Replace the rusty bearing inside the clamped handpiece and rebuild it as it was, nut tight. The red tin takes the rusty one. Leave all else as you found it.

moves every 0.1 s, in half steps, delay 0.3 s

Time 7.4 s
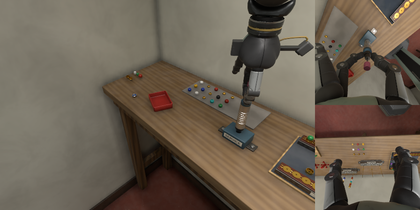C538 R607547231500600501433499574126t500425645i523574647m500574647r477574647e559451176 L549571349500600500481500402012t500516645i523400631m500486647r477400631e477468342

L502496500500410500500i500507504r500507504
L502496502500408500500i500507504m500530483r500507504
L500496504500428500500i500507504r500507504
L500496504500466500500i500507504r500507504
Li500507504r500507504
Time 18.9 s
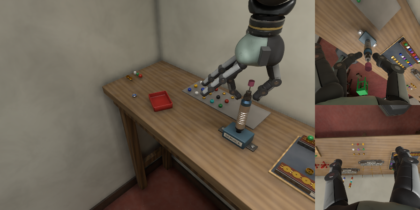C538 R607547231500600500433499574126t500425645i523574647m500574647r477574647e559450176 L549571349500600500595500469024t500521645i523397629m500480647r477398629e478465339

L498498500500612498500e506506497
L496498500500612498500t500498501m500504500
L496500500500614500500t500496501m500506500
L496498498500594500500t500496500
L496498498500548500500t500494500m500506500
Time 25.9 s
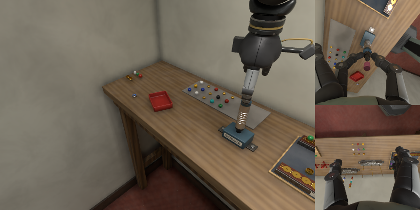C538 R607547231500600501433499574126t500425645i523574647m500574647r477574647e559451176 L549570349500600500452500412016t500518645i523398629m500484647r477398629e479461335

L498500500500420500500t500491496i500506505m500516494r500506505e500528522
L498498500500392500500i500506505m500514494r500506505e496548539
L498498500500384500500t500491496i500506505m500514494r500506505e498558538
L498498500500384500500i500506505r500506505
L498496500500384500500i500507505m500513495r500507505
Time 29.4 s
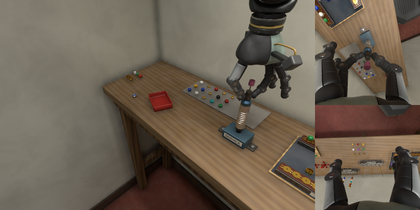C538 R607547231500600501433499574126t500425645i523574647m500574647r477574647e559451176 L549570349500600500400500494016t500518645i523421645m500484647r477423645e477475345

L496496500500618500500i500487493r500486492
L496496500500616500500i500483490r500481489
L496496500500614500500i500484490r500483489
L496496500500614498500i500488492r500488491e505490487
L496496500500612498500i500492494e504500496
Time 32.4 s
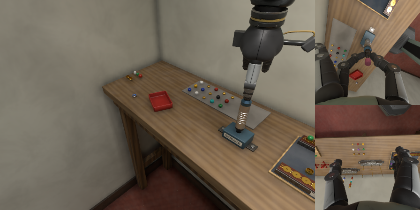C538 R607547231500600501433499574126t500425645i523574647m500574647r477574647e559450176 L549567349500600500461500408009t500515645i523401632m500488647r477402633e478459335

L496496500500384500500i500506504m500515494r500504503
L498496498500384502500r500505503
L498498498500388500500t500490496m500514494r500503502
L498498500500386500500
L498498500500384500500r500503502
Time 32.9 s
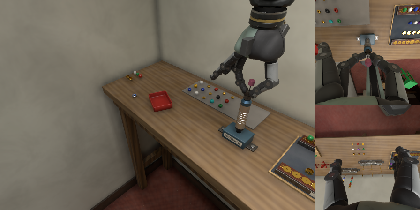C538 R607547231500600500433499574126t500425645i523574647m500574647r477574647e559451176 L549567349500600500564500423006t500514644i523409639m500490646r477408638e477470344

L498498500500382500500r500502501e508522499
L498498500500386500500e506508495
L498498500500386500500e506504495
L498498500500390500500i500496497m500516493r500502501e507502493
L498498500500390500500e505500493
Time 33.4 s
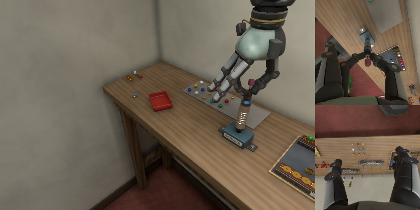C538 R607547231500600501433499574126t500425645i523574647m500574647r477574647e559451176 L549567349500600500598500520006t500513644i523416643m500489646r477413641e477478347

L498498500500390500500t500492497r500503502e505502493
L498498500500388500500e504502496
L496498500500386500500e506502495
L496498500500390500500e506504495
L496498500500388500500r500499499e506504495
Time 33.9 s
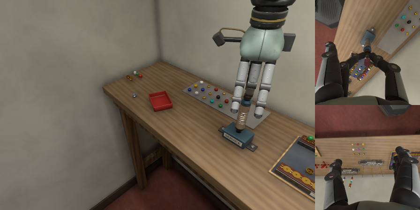C538 R607547231500600501433499574126t500425645i523574647m500574647r477574647e559451176 L549567349500600499530501595006t500513644i523416643m500489646r477415642e477477346

L496498500500388500500e506504495
L496498500500386500500e505498493
L494498501500388500500r500502501
L496496498500388500500e506504495
L496496500500388500500e507498491
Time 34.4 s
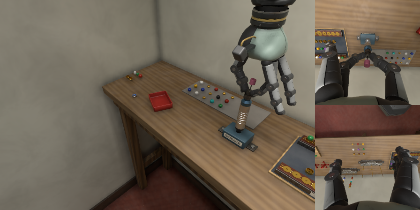C538 R607547231500600500433499574126t500425645i523574647m500574647r477574647e559450176 L550567349500600500431500573006t500513644i523417643m500489646r477416643e477477347

L496494498500388500500e507496491
L496494498500394500500e505500493
L496494500500430500500
L496496500500472500500
hold
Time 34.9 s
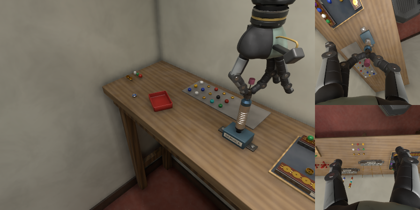C538 R607547231500600500433499574126t500425645i523574647m500574647r477574647e559451176 L549566349500600500403500475006t500513644i523417643m500489646r477418644e477477346

hold
L496490498
L492478499e497480494
L478464504500506500500e484462502
L463458510500516500500e471458513
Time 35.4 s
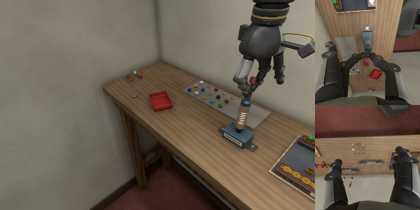C538 R607547231500600500433499574126t500425645i523574647m500574647r477574647e559451176 L549566349500600500416500446006t500513644i523417643m500489646r477418644e477477346

L449468514500544498500
L438482517500574496500
L426498520498588496500
L416508524498592498500
L416516524500594498500
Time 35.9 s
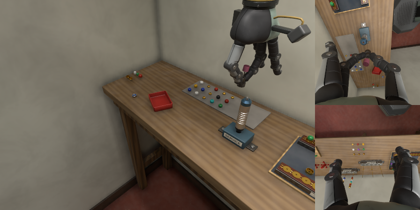C538 R607547231500600501433499574126t500425645i523574647m500574647r477574647e559450176 L543558351500600500408501461006t500513644i523417643m500489646r477418644e470468350

L422524521498592496500
L432538518498578498500
L443556514498560498500
L463576508498534500500
L478592504
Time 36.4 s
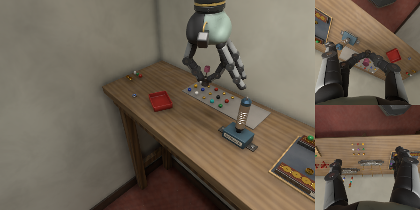C538 R607547231500600500433499574126t500425645i523574647m500574647r477574647e559451176 L524560356503600498407503537006t500513644i523417643m500489646r477418644e450463362

L490598501e512578521
L494600501e512584519
L496590500e517568508
L498578498502500498500e520548500
L498558498
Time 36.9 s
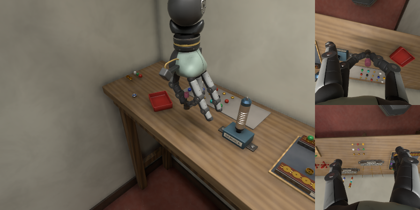C538 R607547231500600501433499574126t500425645i523574647m500574647r477574647e559451176 L514583359502600496427504568006t500513644i523417643m500489646r477418644e447475368

L496540498
L498522498
L498512500
hold
hold
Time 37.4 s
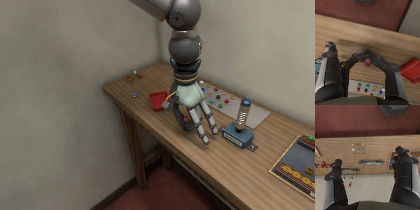C538 R607547231500600501433499574126t500425645i523574647m500574647r477574647e559451176 L514602359502600496427504568006t500513644i523417643m500489646r477418644e451488369

hold
Lt500493497i500496497m500511495r500501500
L496500500t500498499i500498499m500504499
Lt500501500i500499500m500499500r500499500
Lr500499500
Lt500501500
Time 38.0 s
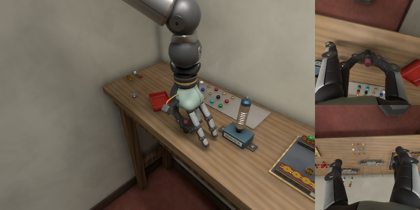C538 R607547231500600501433499574126t500425645i523574647m500574647r477574647e559451176 L514604359503600496427504568006t500513644i523417644m500489646r477419644e451489369

Lt500501500m500499500
Lt500504500i500497498m500496500r500497498
Lt500508500i500492495m500492500r500491494
Lt500511500i500487491m500489500r500486491
Li500487491r500486490
Li500491492r500489492
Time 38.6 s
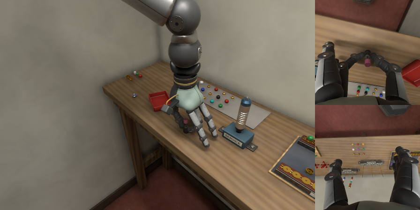C538 R607547231500600500433499574126t500425645i523574647m500574647r477574647e559451176 L514604359502600496427504568011t500516644i523416643m500486646r477417644e451489369

hold
Li500495495r500494494
Lr500496496
L498496500i500498498r500497497
Li500499499r500496496
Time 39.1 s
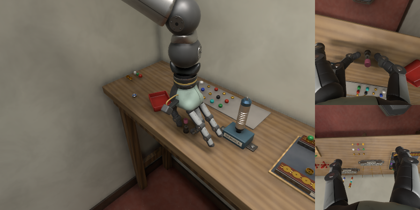C538 R607547231500600500433499574126t500425645i523574647m500574647r477574647e559451176 L514604359502600496427504568033t500526644i523401632m500476646r477401632e451489369

Li500499499m500501500r500496497
L496490500t500499500i500499500m500504499r500497497
L496478500t500495499i500501501m500509498r500500499
L498456500t500501500i500500501m500501500r500499498
L498436500t500500501m500497501
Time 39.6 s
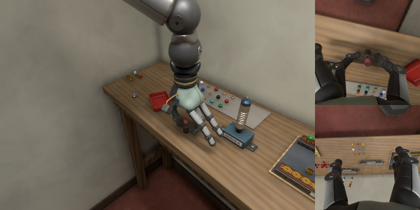C538 R607547231500600500433499574126t500425645i523574647m500574647r477574647e559451176 L514603359502600496427504568033t500526644i523398629m500476646r477399631e451489369

L498416500i500499499r500498499
L500406498r500500501e487444493
L512400497r500499500e498442486
L523402493e508448481
L543412487e529456471
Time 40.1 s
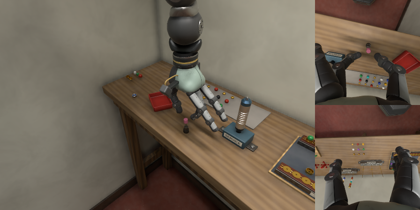C538 R607547231500600500433499574126t500425645i523574647m500574647r477574647e559451176 L514587359503600496427505568031t500526645i523398630m500477647r477397629e447481370

L557424484
L570432480
L578440477
L580446477
L578454477
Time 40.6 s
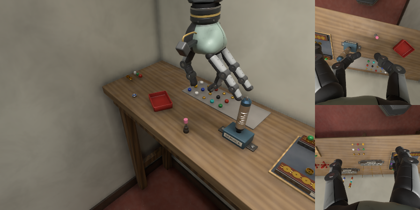C538 R607547231500600500433499574126t500425645i523574647m500574647r477574647e559451176 L525563356503600496427505568032t500526645i523398629m500476647r477397629e451467364

L570494478502502498500
L556538482
L533568490
L510578499e526548495
L496570500e514540502
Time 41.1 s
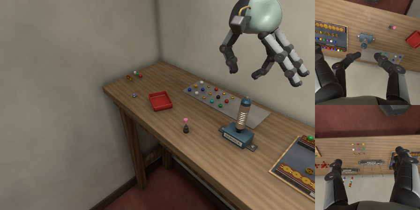C538 R607547231500600501433499574126t500425645i523574647m500574647r477574647e559451176 L545554350503600497427504568032t500526645i523398629m500476647r477397629e469465349

L494550499e510530501
L494530499
L496516498t500498500m500502500
Lt500494500m500505500
L496502500
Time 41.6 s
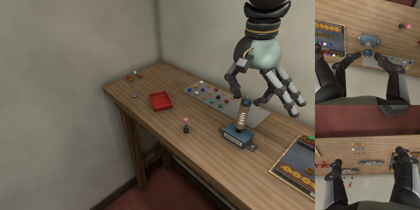C538 R607547231500600500433500574126t500425645i523574647m500574647r477574647e559451176 L549572349503600497427504568032t500526645i523398629m500476647r477397629e475476348

Lt500494500m500505500
Lt500494500m500505500
Lt500499500m500505500
Lt500497499m500503499
L498498500t500494498i500503503m500508497r500502502
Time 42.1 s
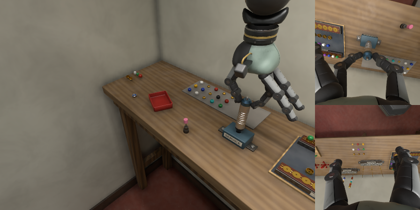C538 R607547231500600501433499574126t500425645i523574647m500574647r477574647e559451176 L549575349503600497427504568022t500521645i523398629m500481647r477397629e475477348

L498496500t500490496i500505505m500512495r500506505
Li500506505m500513495r500508507
L496494500t500489496i500506505m500513495
L498492500i500506505r500506505
L498490498t500490497i500507505r500507505
hold
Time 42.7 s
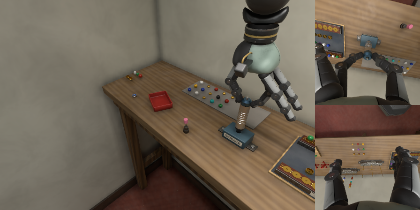C538 R607547231500600500433499574126t500425645i523574647m500574647r477574647e559451176 L549574349503600497427504568018t500519645i523401633m500483646r477402633e475477348

Li500505504r500504503
Li500506504r500504502
hold
L496496500i500503501r500502501
L496488500r500504502
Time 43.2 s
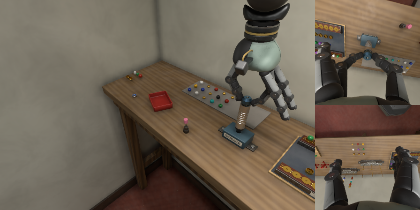C538 R607547231500600500433499574126t500425645i523574647m500574647r477574647e559451176 L549573349503600497427504568018t500519645i523410639m500483646r477410639e475476348

L498478500i500501500r500505503
L498458500i500504502
L494446499i500506503r500503502
L475466489
L456500481
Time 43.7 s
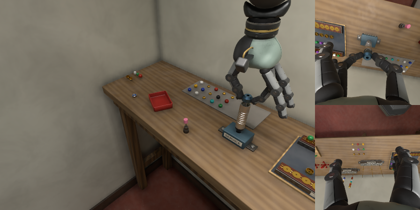C538 R607547231500600500433499574126t500425645i523574647m500574647r477574647e559451176 L549571349503600497427504568018t500519645i523415642m500483646r477416642e475475348

L443538478i500503501r500499499
L441564475e474524535
L441578473498498500500e481534530
L445580474r500501500
L460586480r500503501
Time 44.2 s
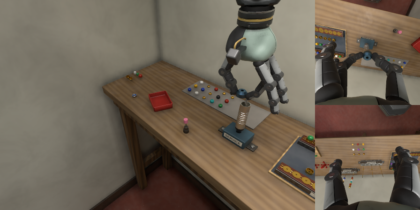C538 R607547231500600501433499574126t500425645i523574647m500574647r477574647e559451176 L542568345503600497427504568018t500519645i523421645m500483646r477418644e468472353

L477590489
L489588495r500503501
L496574500e519548492
L496556500e515532492
L498536498
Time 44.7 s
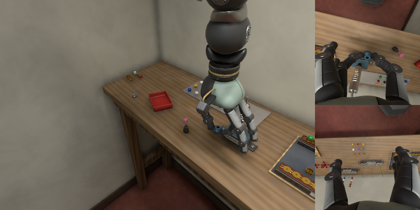C538 R607547231500600501433499574126t500425645i523574647m500574647r477574647e559451176 L531588340503600497427505568018t500519645i523423645m500483646r477420644e465484360

L496520500
L498508500
hold
hold
hold
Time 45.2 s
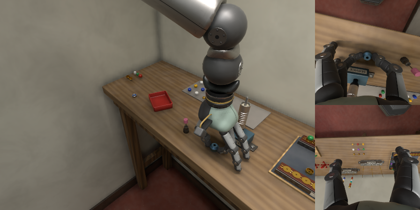C538 R607547231500600500433499574126t500425645i523574647m500574647r477574647e560450176 L531605340503600497427505568018t500519645i523423645m500483646r477422645e468492359

Lt500495498m500507498
Lt500499500m500501500
Lt500501500m500499500
L496498500t500501500
Lt500502500m500500499
Lt500501500m500502499
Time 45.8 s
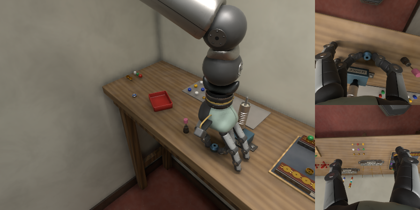C538 R607547231500600500433499574126t500425645i523574647m500574647r477574647e560450176 L531605340503600497427504568020t500519645i523423645m500481647r477422645e468492358

L496490500t500504500m500498500
L498476500t500508500i500492496m500494500r500492496
L500456500i500486492r500486492
L502438502t500504500i500486492m500497500r500486492
L513420509t500501500i500487492m500499500r500487492
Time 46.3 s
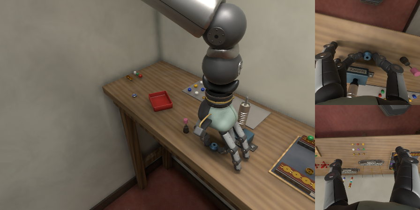C538 R607547231500600500433499574126t500425645i523574647m500574647r477574647e560450176 L530605340503600497427505568023t500521645i523423645m500480646r477422645e468492359

L526410513i500490493r500490493
L532408518i500492494r500491493e511448477
L536408518i500493495r500493495
L538406520i500495496
L536408518
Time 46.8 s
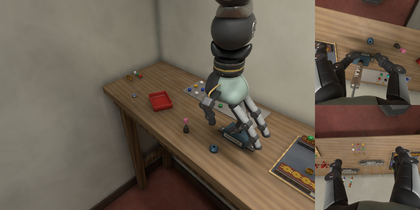C538 R606547231500600500433499574126t500425645i523574647m500574647r477574647e560450176 L535585342503600496427505568034t500527645i523404634m500475647r477403634e466482359

L535410520
L534420518i500497497
L526474515i500496496
L515536508i500496496
L507572505i500496496
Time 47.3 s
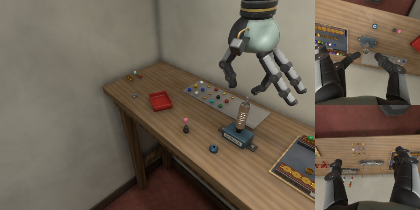C538 R607547231500600500433499574126t500425645i523574647m500574647r477574647e559451176 L546560347503600496427505568034t500527645i523401633m500475647r477398629e470469351

L500580504502500500500e520544498
L496570500i500496496
R496498498 L496546498
L494530499
L496516498t500497500m500502500
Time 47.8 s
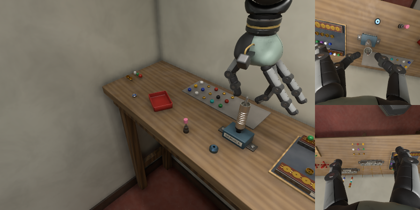C538 R607547231500600500433500574126t500425645i523574647m500574647r477574647e559450176 L549572349502600497427504568034t500527645i523401633m500475647r477398629e475475348

L496506498t500494500i500496496m500505500
hold
Lt500494500m500505500
L498498500t500494500m500505500
Lt500494500m500505500
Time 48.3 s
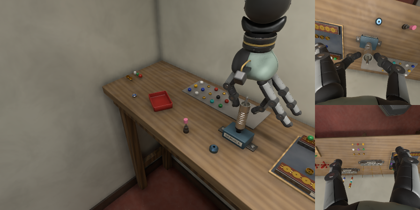C538 R607547231500600501433499574126t500425645i523574647m500574647r477574647e559450176 L549578349503600497427504568030t500525645i523402633m500477647r477398629e476480348

Lt500498499m500502499
Lt500495498i500497497m500506498r500502501
L496498500t500492497i500500499m500511496r500505504
L496496500t500491496i500503503m500513495r500506505
L496494500i500505504r500506505
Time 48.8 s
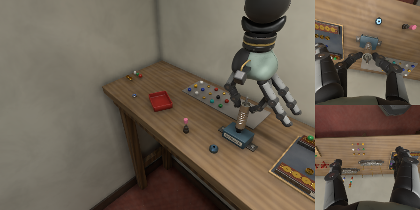C538 R607547231500600500433499574126t500425645i523574647m500574647r477574647e559450176 L549578349503600497427504568021t500520646i523402633m500481647r477398629e476480348

L496492498t500491497i500504503m500514495r500506505
L496490498i500504503r500507505
Li500504502r500507504
Li500503502r500507504
Lr500507504
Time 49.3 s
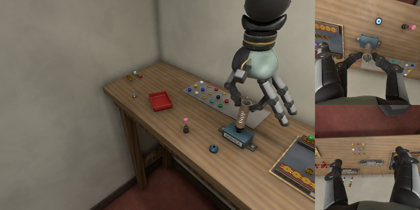C538 R607547231500600500433499574126t500425645i523574647m500574647r477574647e559450176 L549577349503600497427504568019t500519645i523407638m500482646r477406636e476479348

Li500504503r500507504
L496496500i500503502r500507504
L496488500i500501501r500506503
L496476500
L496456500
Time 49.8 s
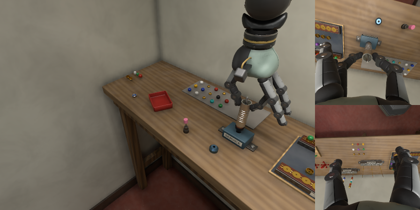C538 R607547231500600500433499574126t500425645i523574647m500574647r477574647e559450176 L549577349503600497427504568019t500519645i523412641m500482646r477416642e476479348

L498436500
L498416500
L496402498
L496396500e495444472
L492408501e495448472
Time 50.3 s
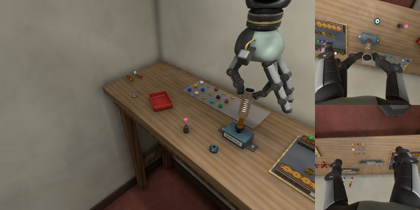C538 R607547231500600500433499574126t500425645i523574647m500574647r477574647e559450176 L549566349503600497427504568019t500519645i523412641m500482646r477421645e475474348

L472456501
L450514502
L438560505
L438578505
L440584503
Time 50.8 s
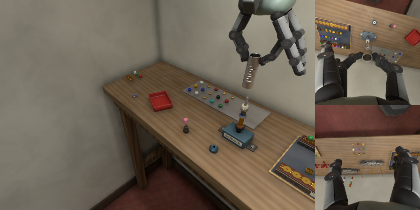C538 R607547230500600501433499574126t500425645i523574647m500574647r477574647e559451176 L546547349503600497427504568019t500519645i523412641m500482646r477421645e470460345

L441582499
L445586498e476542535
L454586501e485542526
L468584502e498546516
L486578500e511548507
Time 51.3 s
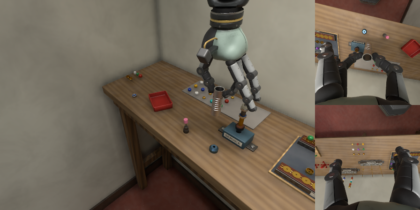C538 R607547231500600500433499574126t500425645i523574647m500574647r477574647e559451176 L530569350503600497427504568019t500519645i523412641m500482646r477421645e459469360

L496560500e514538500
L498540500
L496522500
L496510498
hold
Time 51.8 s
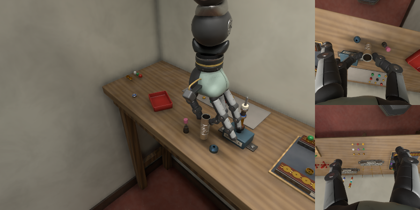C538 R607547231500600500433499574126t500425645i523574647m500574647r477574647e559451176 L525588350503600497427504568019t500519645i523412641m500482646r477421645e458481364

hold
L498500500
hold
Lt500493498i500499499m500510497r500501500
Lt500498499i500499500m500503499
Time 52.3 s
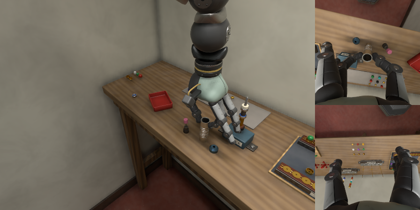C538 R606547231500600501433499574126t500425645i523574647m500574647r477574647e559451176 L525591350503600497427504568019t500519645i523412641m500482646r477421645e459483364

Lt500501500m500499500r500499500
Lr500499500
Lt500501500i500501501
Lt500501500m500499500
Lt500503500m500497500
Lt500508500i500495496m500493500r500492496
Lt500506500i500493495m500495500r500486492
Li500492494r500485491
